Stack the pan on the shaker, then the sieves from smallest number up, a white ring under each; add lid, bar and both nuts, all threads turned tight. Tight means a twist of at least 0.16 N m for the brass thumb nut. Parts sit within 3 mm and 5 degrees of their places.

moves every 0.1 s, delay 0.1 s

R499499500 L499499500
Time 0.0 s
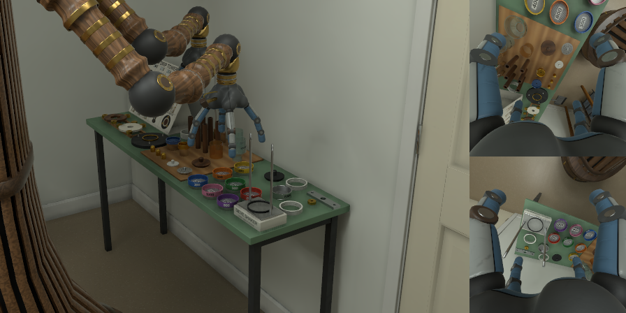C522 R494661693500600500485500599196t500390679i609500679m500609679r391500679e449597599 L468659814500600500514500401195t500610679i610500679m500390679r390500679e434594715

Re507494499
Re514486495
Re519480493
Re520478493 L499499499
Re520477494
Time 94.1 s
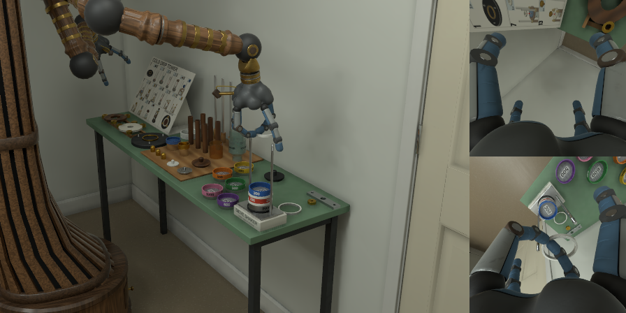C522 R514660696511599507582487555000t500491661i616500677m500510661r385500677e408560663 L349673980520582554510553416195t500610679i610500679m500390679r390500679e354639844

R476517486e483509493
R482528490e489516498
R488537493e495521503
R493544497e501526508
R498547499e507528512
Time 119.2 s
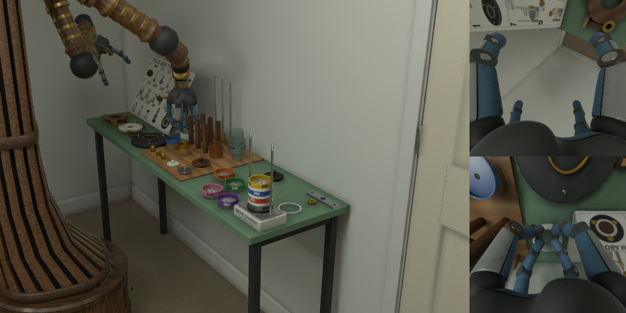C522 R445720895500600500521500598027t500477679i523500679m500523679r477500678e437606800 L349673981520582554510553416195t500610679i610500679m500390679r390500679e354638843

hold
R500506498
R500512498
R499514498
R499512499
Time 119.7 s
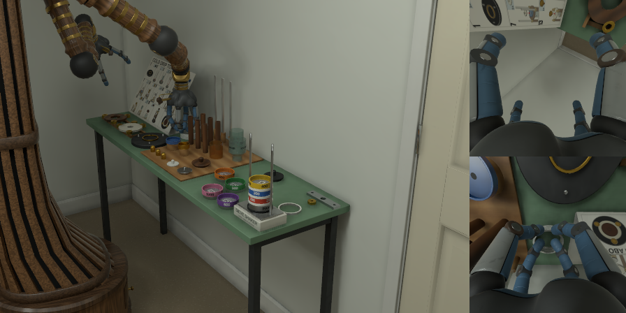C522 R446723895500600500521500598027t500477679i523500679m500523679r477500678e435607802 L349673981520582554510553416195t500610679i610500679m500390679r390500679e354638843

R500510499
R500507498
hold
R499500499500500500500
hold
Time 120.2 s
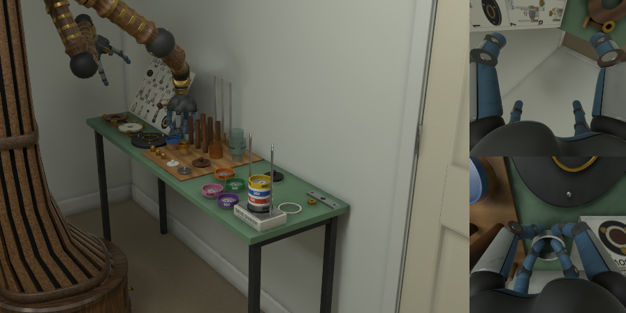C522 R446728895500600500521500598027t500477679i523500679m500523679r477500678e433609803 L349673981520582554510553416195t500610679i610500679m500390679r390500679e354638843

Rt500505500i495500500m500495500r504500500
hold
Rt500505500i495500500m500495500r505500500
Rt500505500i495500500m500495500r505500500
Rt500505500i495500500m500495500r505500500
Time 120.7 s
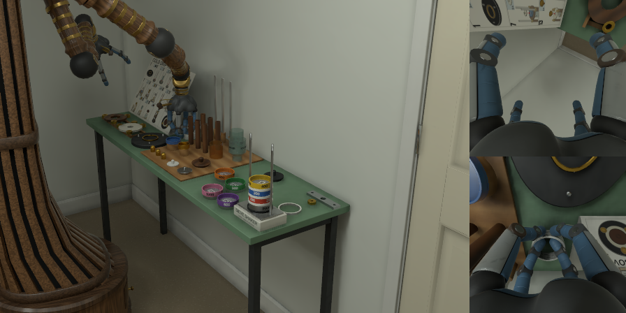C522 R445728895500600500521500598016t500482679i519500679m500518679r481500679e433609803 L349673981520582554510553416195t500610679i610500679m500390679r390500679e354638843

Rt500501500i494500500m500495500r505500500
Ri498500499m500494499r506499499
Rt500499499m500496499r507499499
Rm501499499r506499499
Rr506499499
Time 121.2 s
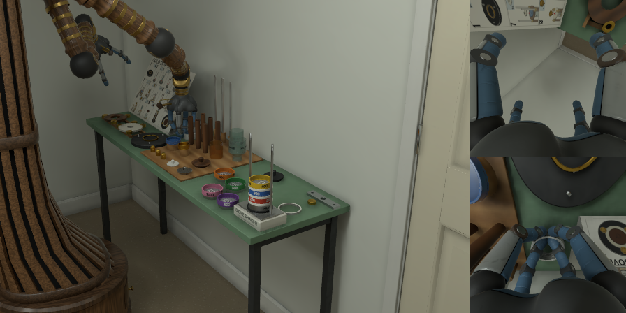C522 R446728895500600500521500598011t500483679i516499679m499513680r487501680e433609803 L349673981520582554510553416195t500610679i610500679m500390679r390500679e354638843

Rm500498499
Rt500506497i491501495m500490495r509499495
Rt500512494i483501490m500482490r516499489
Rt500515492i478501487m500478486r522500485
R500497499i480501488
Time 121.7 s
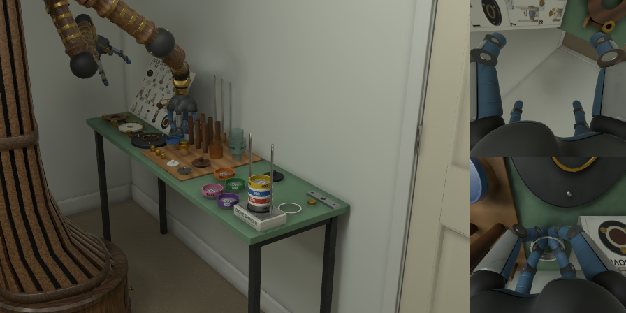C522 R445728895500600500521500598007t500485678i514498678m500511678r489500679e433609803 L349673981520582554510553416195t500610679i610500679m500390679r390500679e354638843

R500493499t500512493i481502489r521499486
R500489499
R499487499i482503489
R499485498
R499485499e508493498
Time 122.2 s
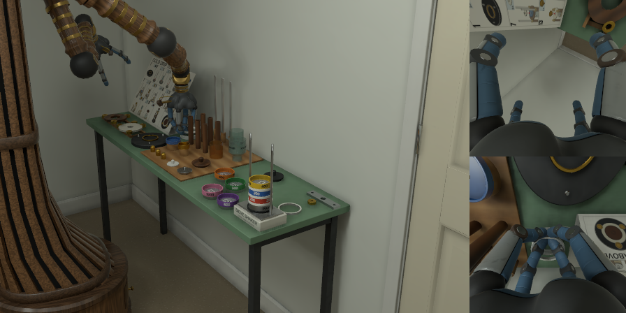C522 R445723895500600500521500598006t500485678i513498678m500511678r490501679e436607801 L349673981520582554510553416195t500610679i610500679m500390679r390500679e354638843

R500489499
hold
hold
hold
hold
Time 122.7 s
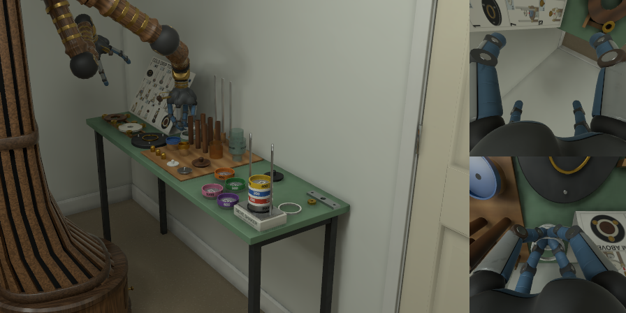C522 R445720895500600500521500598006t500485678i513498678m500511678r490501679e438606800 L349673981520582554510553416195t500610679i610500679m500390679r390500679e354639843

hold
R496488495
R492477489500499500500i482504489m501479486
R486474480
R479478470e514498467
R475481461500499500500e513499461
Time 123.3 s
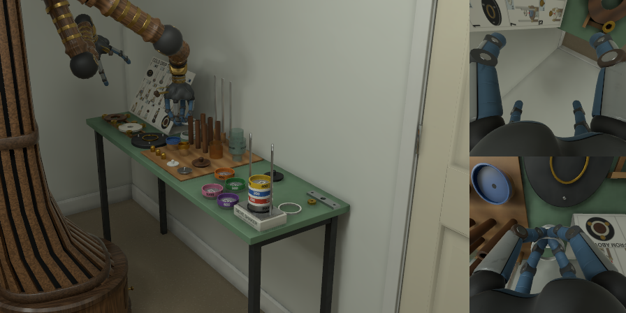C522 R441711889501600500520500598006t500485678i513498678m500511678r490501679e443604788 L349673981520582554510553416195t500610679i610500679m500390679r390500679e354639843

R475484455e511501456
R479487451e508502454
R484489448500500500500e507500452
R489490447i483505490m500478486e506497451
R493492445499500500500e504495451
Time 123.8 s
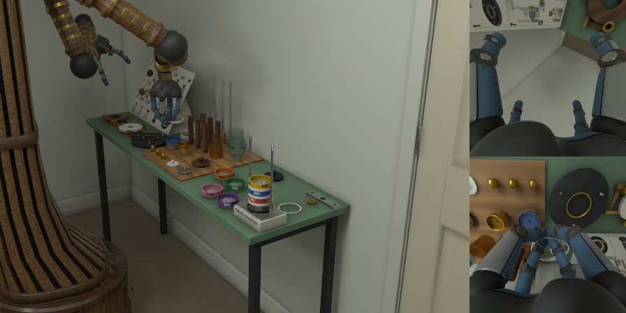C522 R430703864502600502519498598006t500485678i513498678m500511678r490501679e448604761 L349673981520582554510553416195t500610679i610500679m500390679r390500679e354639843

R499493445e503492450
R502493445499500500500e502489449
R505494446500500500500e500487449
R508494446e499484449
R509495446499500499500e497482451
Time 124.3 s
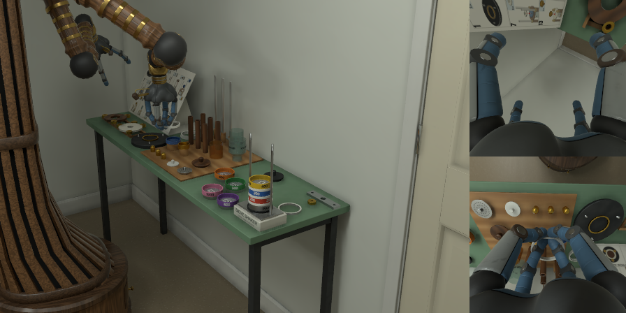C522 R430699834503600503519497598006t500485678i513499678m499511678r490501679e447598731 L349673981520582554510553416195t500610679i610500679m500390679r390500679e354639843

R511495447e495479452
R512495447500501500500m501477485e492477452
R513495448500501500500
R514495448
R515495449500500499500
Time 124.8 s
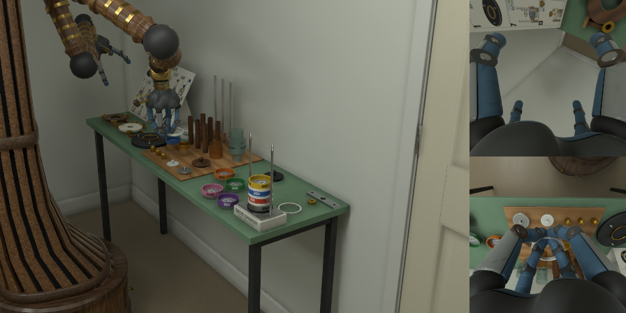C522 R437697805504600503519496598006t500485678i513499678m499511678r490501679e441585704 L349673980520582554510553416195t500610679i610500679m500390679r390500679e354639843

R516496449
R516496449
R516496450500501499500e485469466
R517496450e485469470
R518495451
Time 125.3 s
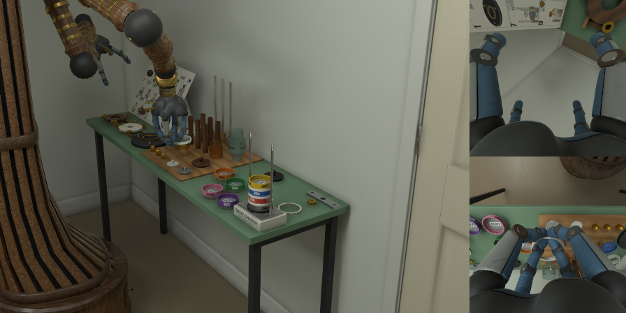C522 R446695776506600504520495598006t500485678i513499678m499511678r490501679e431569683 L349673980520582554510553416195t500610679i610500679m500390679r390500679e354639843

R519495451500500499500
R519496451i484506490m501476484e474481472
R520496451500500499500e469489472
R521496451
R522497452500500499500
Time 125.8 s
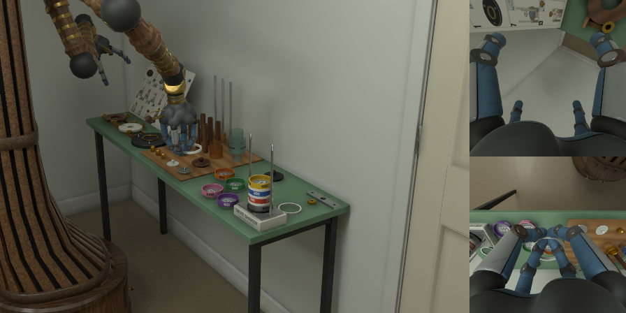C522 R457693748507600505520494598006t500485678i513499678m499511678r490501679e418558668 L349673980520582554510553416195t500610679i610500679m500390679r390500679e354639843

R524496453
R525496454501501499500e479494486
R527496455501501498500e479498487
R527497455e491494494
R531497457
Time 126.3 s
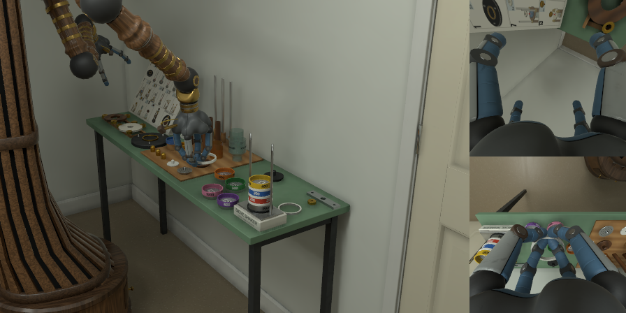C522 R471692722509599506521492598006t500485678i513499678m499511678r490501679e410552663 L349673980519582554510553416195t500610679i610500679m500390679r390500679e354639843

R534497460500500499500
R538497464
R540498467
R543498472t500510494i484506491m501475483e516510511
R544499478e518513514
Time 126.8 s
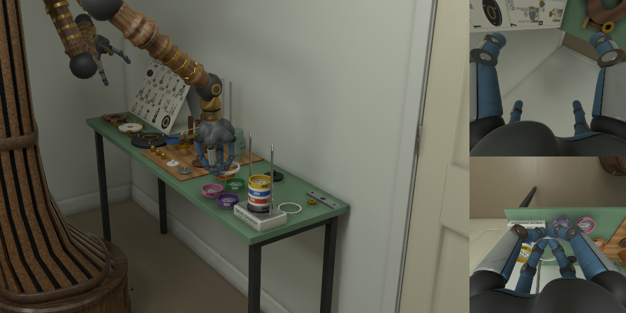C522 R491691701509599506521492598006t500485678i513499678m499511678r490501679e414553665 L349673980519582554510553416195t500610679i610500679m500390679r390500679e354639844

R542501487500500498500e520517516
R537502494e520517517
R528503501e520515517
R520503505
R510502505
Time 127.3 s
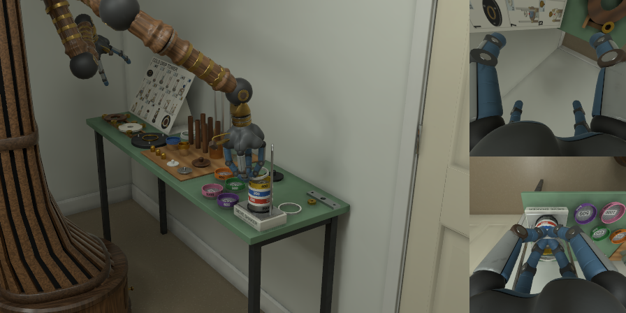C522 R512692696510599507520491597006t500485678i514499678m499511678r490500679e423561673 L349673980519582554510553416195t500610679i610500679m500390679r390500679e354639844

hold
hold
hold
hold
hold
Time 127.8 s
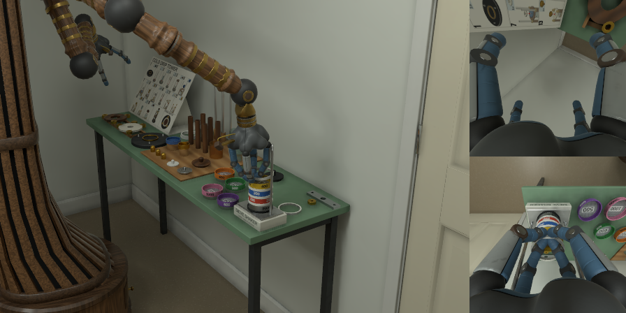C522 R514693696510599507520491598006t500485678i514499678m499511678r490500679e424561674 L349673980519582554510553416195t500610679i610500679m500390679r390500679e354639844

hold
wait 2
R498498502i484506491m502475482
hold
R498498501
hold
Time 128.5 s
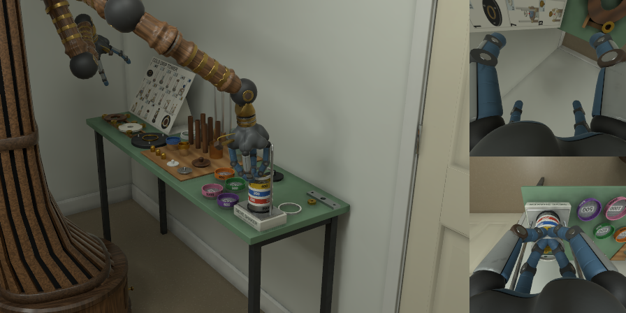C522 R514693697510599507520491598006t500485678i514499678m500511678r490500679e424561674 L349673980519582554510553416195t500610679i610500679m500390679r390500679e354639844

hold
R499502501
R498505501
R498506501
R499505500500501500500
hold
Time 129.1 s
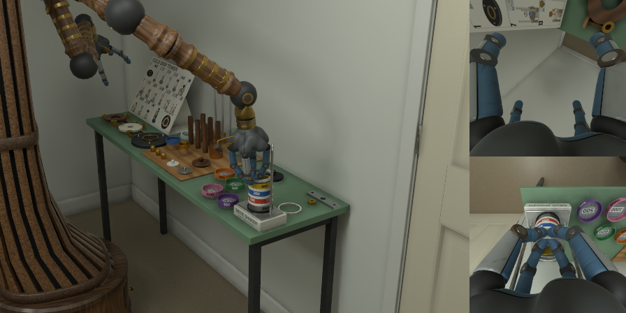C522 R514696697510599507521491597006t500485678i514499678m500511678r490500679e424563674 L349673980519582554510553416195t500610679i610500679m500390679r390500679e354639844

hold
hold
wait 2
R498499500t500505497i492503496m501487492r511500494
Rt500500501i499500500m500499500r501500500
Rt500499500i501500500m500501500r499500500
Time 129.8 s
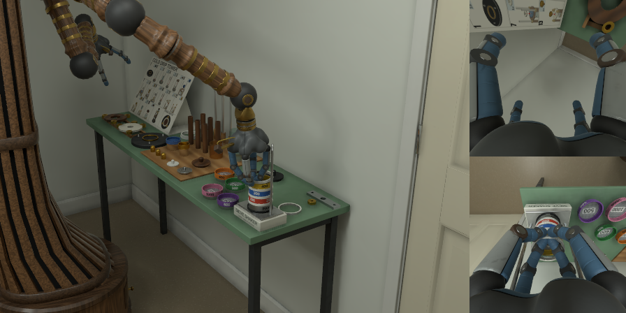C522 R514696697510599507521491597008t500484679i514498679m499512678r489501679e424564674 L349673980519582554510553416195t500610679i610500679m500390679r390500679e354639844

R499500501t500499499i502501499m500501499r499500499
R499500501t500498499i502501499m501501499r499500499
Rt500497500i503501500m501502499r498499499
R499495500t500495500i505501501m501506500r492499500
R499491500t500495501i506502501m500507501r491499500
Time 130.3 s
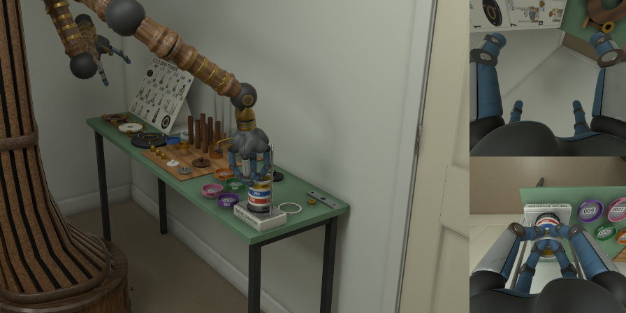C522 R514696697510599507521491597016t500480678i518499678m500516678r485500678e424564674 L349673980519582554510553416195t500610679i610500679m500390679r390500679e354639844

R498488500t500498500i503501500r493500500
R497487500t500501500e502491499
R494487497t500502500m500501500r498499501
R489489495
R482491495500501500500
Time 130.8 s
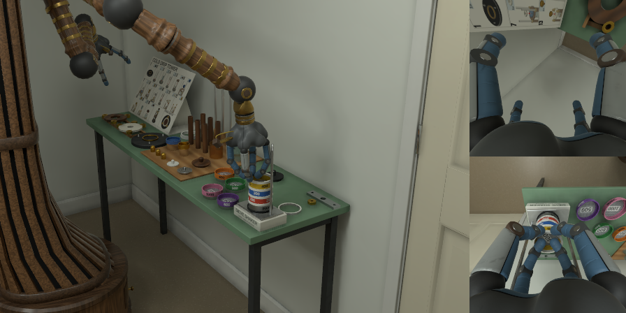C522 R511690696510599506521492597022t500479679i521500679m500521679r479500679e422558671 L349673980519582554510553416195t500610679i610500679m500390679r390500679e354639844

R479492496500502501500t500499500i501500500m501501500r499500500
R476497504500503501500
R474504513499504502500m500501500e490502494
R473510522499505503500e492511497
R472516528498507504500
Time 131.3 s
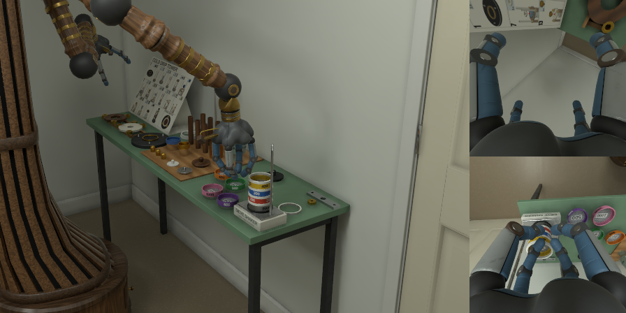C522 R498691700508600505528493596024t500478679i522500679m500522679r478500679e415557667 L349673980519582554510553416195t500610679i610500679m500390679r390500679e354639844

R474521533498508504500
R477524536498508504500e503529509
R482526536498508504500e505535513
R487528533498507504500
R492529524499505502500
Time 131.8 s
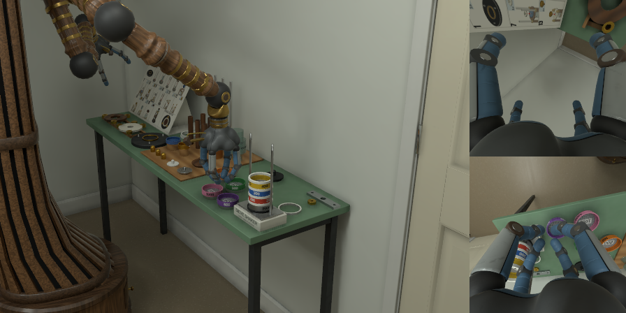C522 R488705718501600500542500591024t500478679i522500679m500522679r478500679e419570673 L349673980519582554510553416195t500610679i610500679m500390679r390500679e354639843

R495530516500503501500
R497526508
R498520504
R499510501
R499502500
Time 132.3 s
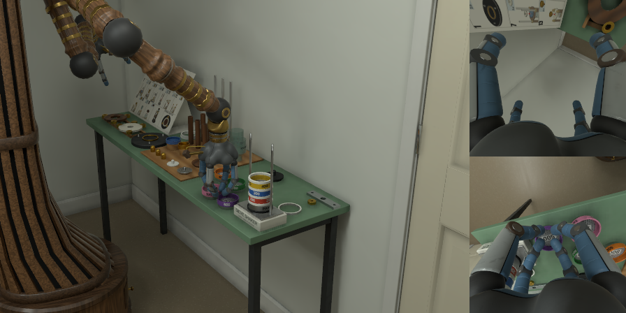C522 R487718723500600500544500590024t500478679i522500679m500522679r478500679e421580678 L349673980519582554510553416195t500610679i610500679m500390679r390500679e354639843

hold
hold
hold
R500505502
R500512503e500514507
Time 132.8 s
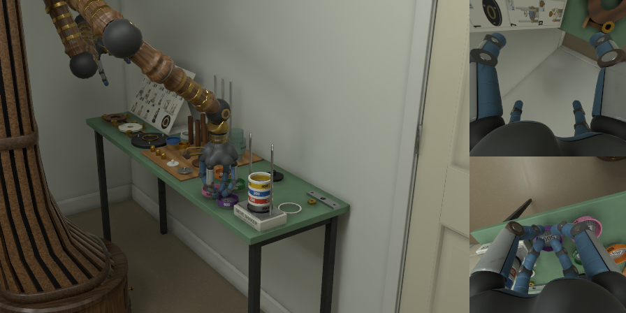C522 R487719723500600500544500590024t500478679i522500679m500522679r478500679e421581679 L349673980519582554510553416195t500610679i610500679m500390679r390500679e354639843

R499514503e496519507
R499512502e495518506
R499509501e497512505
R499506501e500508505
hold
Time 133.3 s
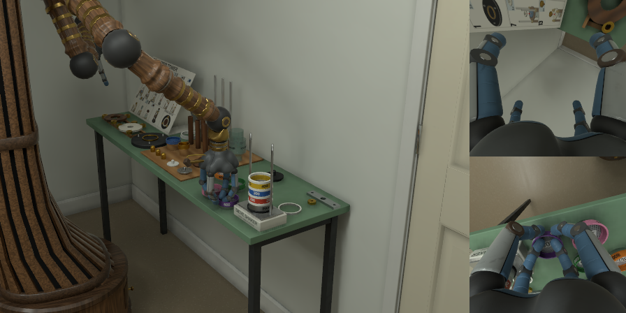C522 R487726724500600500544500590024t500478679i522500679m500522679r478500679e419588681 L349673980519582554510553416195t500610679i610500679m500390679r390500679e354639843

R499500500
hold
Rt500505500i496500500m500495500r505500500
hold
Rt500505500i495500500m500495500r505500500
Rt500505500i495500500m500495500r505500500
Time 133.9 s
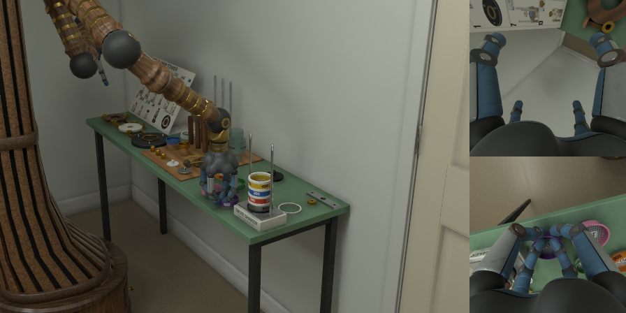C522 R487726724500600500544500590015t500483679i519500679m500518679r482500679e419588681 L349673980519582554510553416195t500610679i610500679m500390679r390500679e354639843

Rt500499500i495500500m500495500r505500500
Ri495500500m500495500r505500500
Rt500498500i499500500m500494500r506500500
Rm500494500r506500500
Ri500501499m500493499r507500499
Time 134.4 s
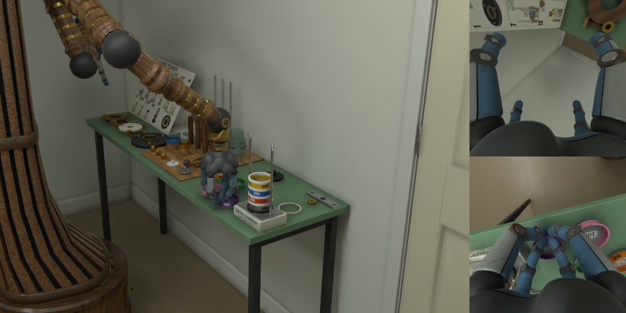C522 R487726724500600500544500590010t500482679i516499680m500512680r488499680e419588681 L349673980519582554510553416195t500610679i610500679m500390679r390500679e354639843

Rt500504498i492501496m500493496r507501496
Rt500511495i482502491m500485490r515501490
Rt500516491i475502485m500477484r522501484
R499497500t500515491i475502484m500476483r524501483
R499492501i476503485
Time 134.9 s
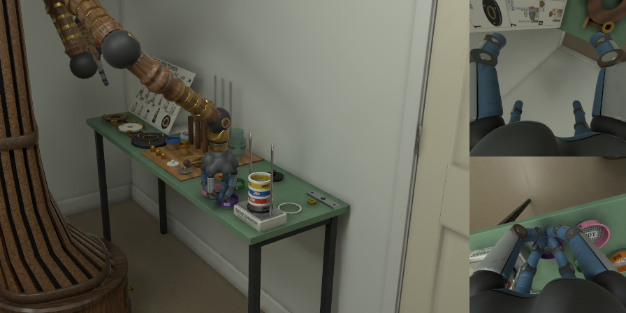C522 R487725724500600500544500590005t500485678i513497678m500510679r490500679e419588681 L349673980519582554510553416195t500610679i610500679m500390679r390500679e354639843

R498488501i478504486
R498484500
R499482500
R499482501
R499486501
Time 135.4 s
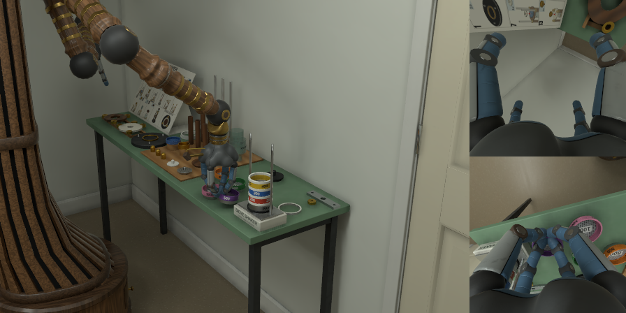C522 R487717724500600500544500590004t500486677i511497678m500509679r490500679e418583678 L349673980519582554510553416195t500610679i610500679m500390679r390500679e354639843

R499493501500501500500
hold
R499499500
hold
hold
R499487499
